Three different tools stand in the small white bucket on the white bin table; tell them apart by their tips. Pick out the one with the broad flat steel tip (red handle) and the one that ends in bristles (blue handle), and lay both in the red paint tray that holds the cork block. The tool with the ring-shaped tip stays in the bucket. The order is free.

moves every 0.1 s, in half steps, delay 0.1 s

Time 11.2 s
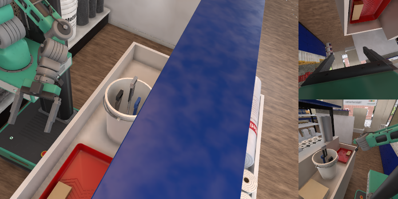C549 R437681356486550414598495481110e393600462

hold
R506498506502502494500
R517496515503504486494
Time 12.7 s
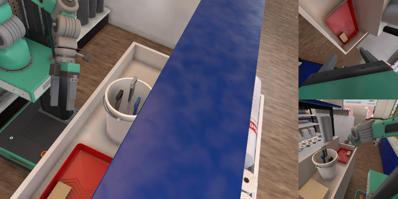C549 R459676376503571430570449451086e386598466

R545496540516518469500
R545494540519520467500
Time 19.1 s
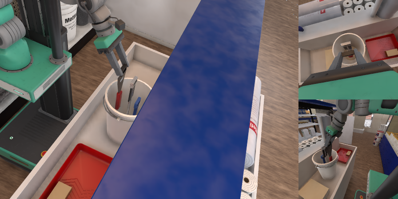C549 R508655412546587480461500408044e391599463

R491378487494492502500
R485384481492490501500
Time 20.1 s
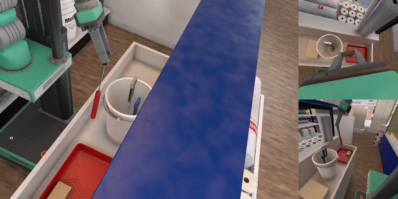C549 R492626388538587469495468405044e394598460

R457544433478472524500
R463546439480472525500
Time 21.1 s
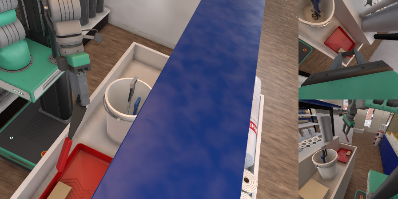C549 R478651364521588458556454431044e397600455

R490568477492468525500
R490568479494468526500
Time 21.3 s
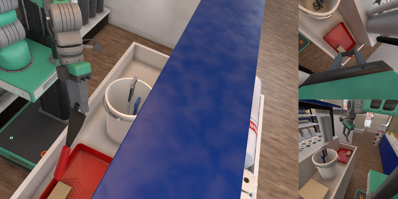C549 R477658361518589458567457440044e398600454

R491568481494468528500
R491570483494468528500
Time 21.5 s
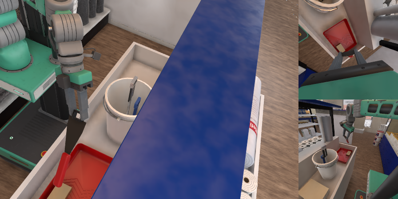C549 R476665359515589458577463448044e400601453

R495568486494468526500
R495570488496468526500
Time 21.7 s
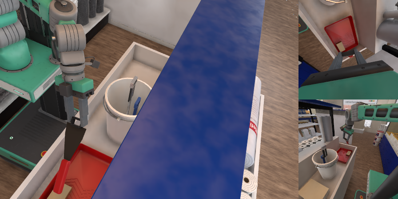C549 R475672358511590458585469458044e402602451

R493572487496468528500
R495572488498468528500
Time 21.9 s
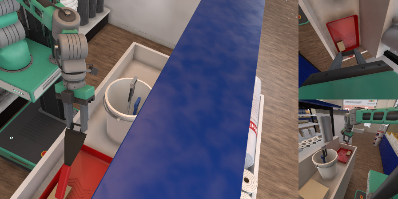C549 R475679357508590458592477468044e404603449

R495570488498468526500
R495568486498468526500
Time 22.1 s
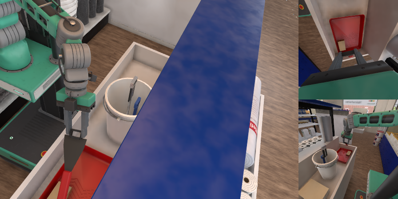C549 R474686355504591458597485478044e407605447

R495560488498472522500
R497548492499478518500
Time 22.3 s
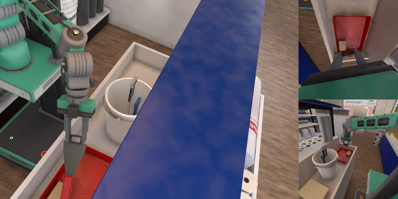C549 R474692354501591458599494489044e410607445

R498526496499488510500
hold
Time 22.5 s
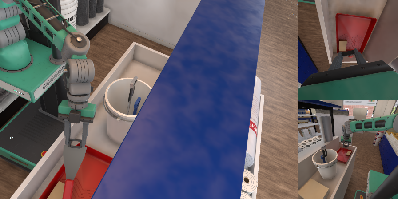C549 R474697353499591458600499496044e412608444

hold
R498498500
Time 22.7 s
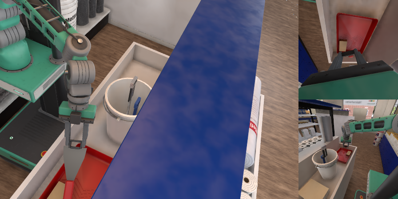C549 R474697353499591458600500497044e413609443

hold
hold
R502526500
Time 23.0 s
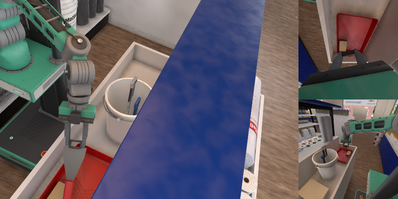C549 R474697353499591458600500497044e413609443

R502554500498498500500
R502578500
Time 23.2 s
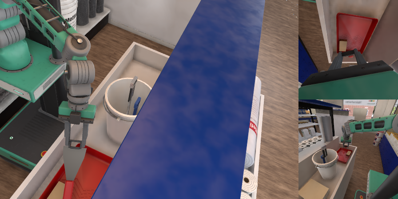C549 R474697353499591458600500497044e413609443

R502582500
R504578504500500500500
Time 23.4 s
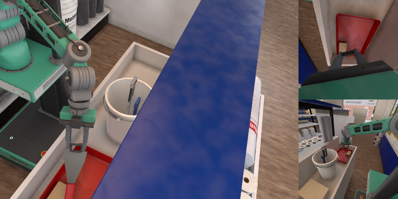C549 R474706353499590457600500497044e414611442

R503572508504500500500
R508568521512502499500
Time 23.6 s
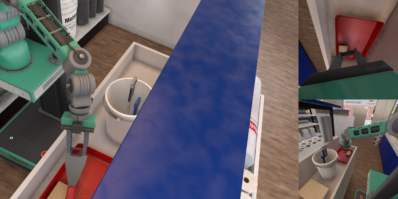C549 R474714353499590457600500497044e416613440

R510570533522504498500
R513582543530506498500
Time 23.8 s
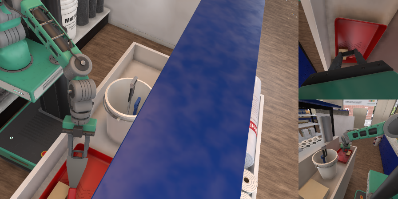C549 R475720354499591459600500497044e418614439

R515586539532508498490
R513590535530506498490
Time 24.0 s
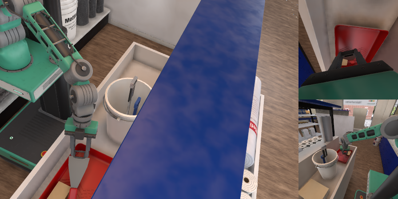C549 R476727358498594467600500495044e420617436

R512588527528506498490
R511580519522504498490
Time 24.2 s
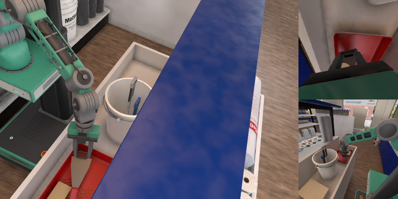C549 R478736362498597476600500492044e423621433

R509572513518504497500
R505558510512502497490
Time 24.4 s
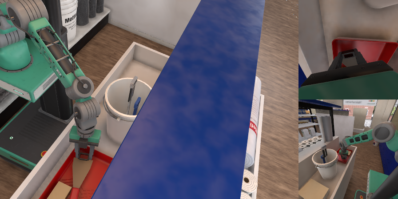C549 R479744364498598483600501491043e425625429

R502546506510502497512
R502526504508500499500
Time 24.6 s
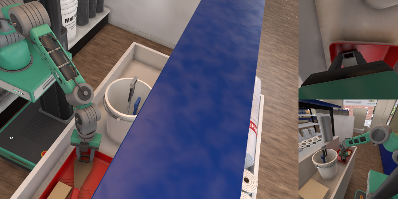C549 R479750365498599486599500490043e426629427

hold
hold
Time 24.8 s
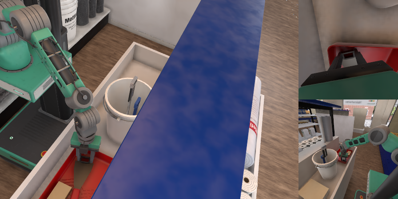C549 R480753365499599488599500489044e427631426

hold
hold
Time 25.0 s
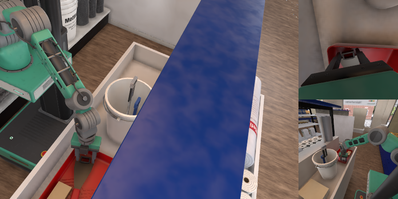C549 R480753365499599489599500490056e427631426

hold
hold
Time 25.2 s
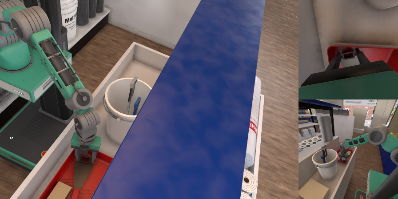C549 R480753365499599490599500490056e427631425

R500474498496504496500
R500444498495508492500
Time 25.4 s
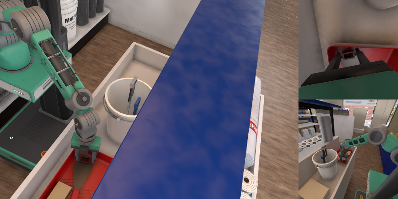C549 R480753365499599490599500489056e427631425

R500408496491512487500
R500392496491516485503
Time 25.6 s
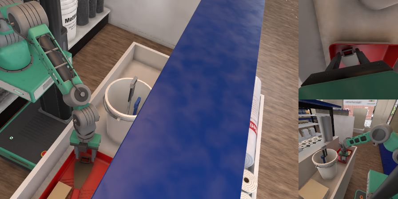C549 R480746365502599487599496486056e425628427

R506384494491522481500
R510382495492528479500
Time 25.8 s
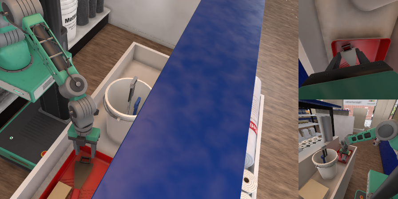C549 R480735364507598483598490481056e421621431

R516394497496532480500
R522404498497534482505
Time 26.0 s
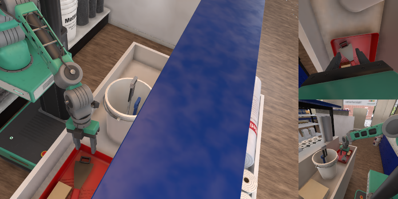C549 R481724364512597480594482472059e416616435

R524416498499536482500
R526420496502536480500
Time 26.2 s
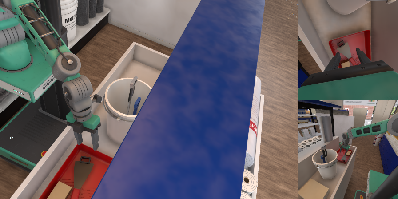C549 R483715364516596477589476461061e413612438

R524428496504536480500
R524430496504536480500
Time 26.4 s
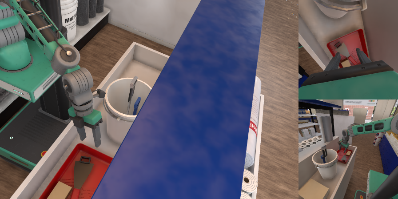C549 R486708363519595476582471450061e411610440

R526434498504536480500
R528436500505536482503
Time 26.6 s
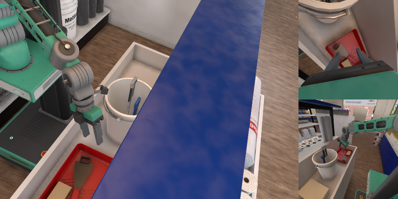C549 R488701363523594474573466440061e409609442

R530444502507536483500
R532450504509536485504
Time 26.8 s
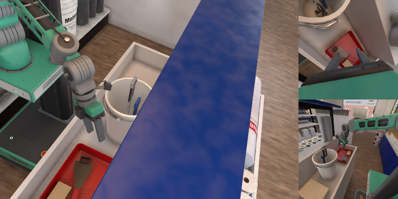C549 R491695363525593473563463431061e408608443

R531454510511536485500
R531458512513536487500
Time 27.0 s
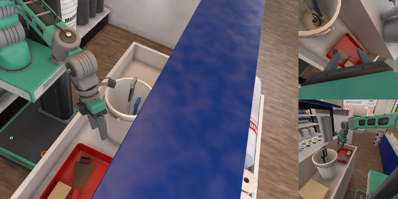C549 R494690364527592473552463423065e408607443

R533466515515536489500
R535470517515538493500
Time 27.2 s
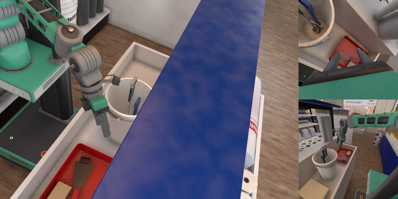C549 R497686365527593474540464416065e409607444

R537478521516538495500
R536484525518536495500
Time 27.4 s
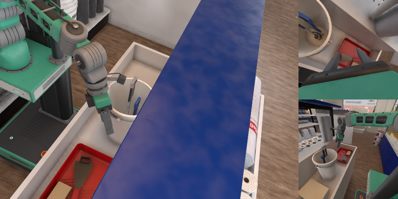C549 R501683367526593475528468409065e411608443

R534490529518536497500
R534494531518536501500
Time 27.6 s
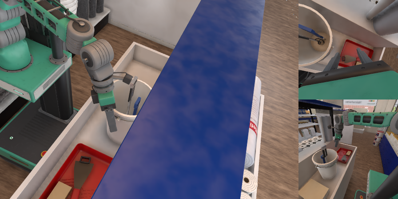C549 R504682369524594478516474405065e414609442

R537500535520536504500
R537504535520534506500
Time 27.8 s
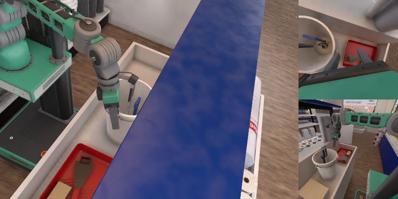C549 R507681373521596481504479402065e417611441

R537508535519534508500
R537508537519536509500
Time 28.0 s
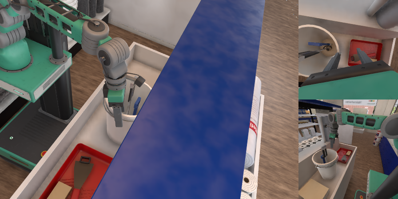C549 R511682376517597485493486401065e422615440

R537512539519536509500
R535512537517534509500
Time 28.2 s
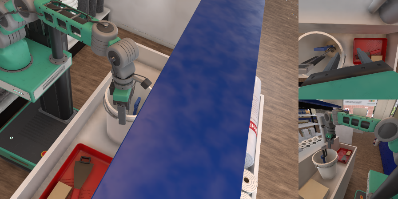C549 R515683380512599490481492402065e427619438

R532510532515530509500
R526508528511524509500e540554481
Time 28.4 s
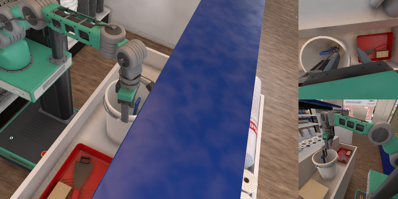C549 R518684383508599494470496405065e433624437

R515506515506514504500e519530483
Re507510490
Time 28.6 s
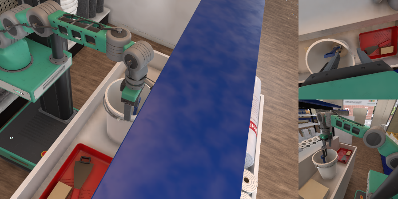C549 R520685386505600497463499407065e437630435

R500500500500500500500
R500500500
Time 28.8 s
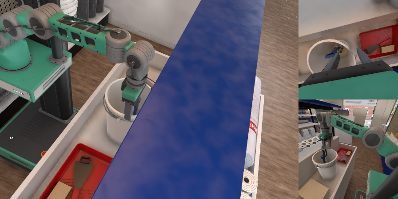C549 R520685386505600497462499407065e438632434

hold
hold
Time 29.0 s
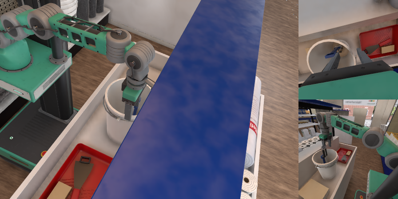C549 R521685386505600497462499407065e438632434

hold
R508502521502500502500
R517504545
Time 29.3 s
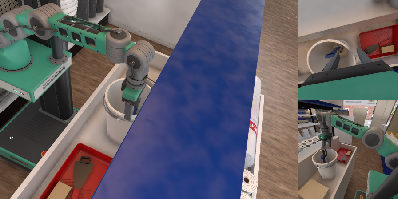C549 R520685386505600497463499407065e438632434

R525506568502502504500
R526506576504502504500
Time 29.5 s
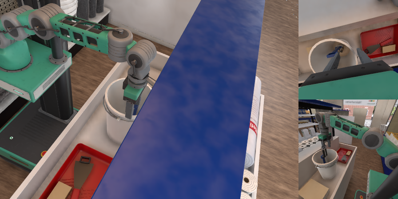C549 R522685390504600498463500407065e439632436

R525514570504502506500
R524522560504500506500
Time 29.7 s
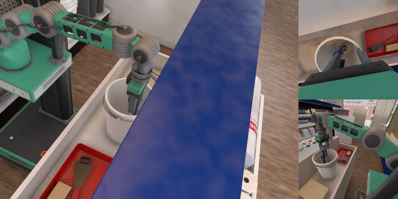C549 R524686397502600499462500408065e440632438

R513532537502500504500
R507536517502500502500
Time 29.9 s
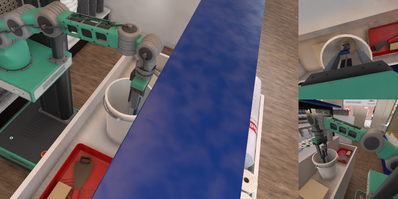C549 R527688403500600500461500408065e442633440

R500536504e501504492
R500530500500500502500e501508488
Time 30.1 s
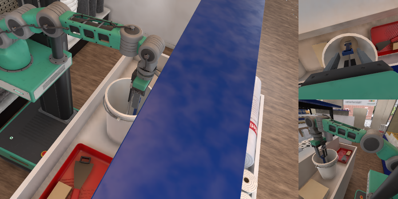C549 R527691405499600500462500408065e443634441

R500518500e499504490
R498510500500500500500e498498496
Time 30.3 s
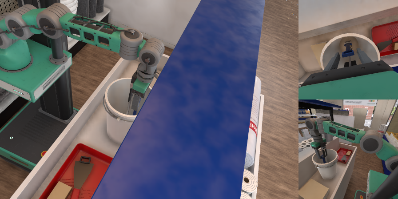C549 R528694405498600501461500408065e443635440

Re496494502
R498500502500500500460
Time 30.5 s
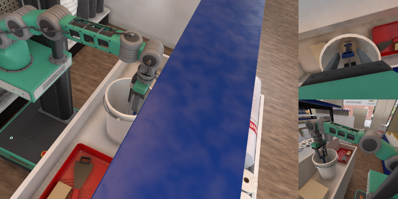C549 R528695405498600501461500408065e443635440

R498500502500500500460
R500498500500500500460
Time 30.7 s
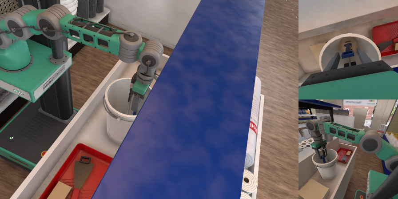C549 R527696405498600501461500408065e443635440

hold
R500500500500500500460
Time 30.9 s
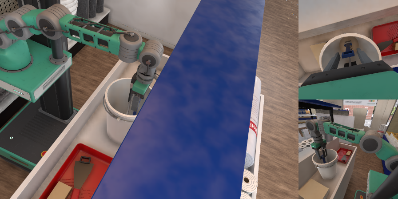C549 R527696405498600501461500408061e443635440

R500500502500500500460
R500500500500500500460
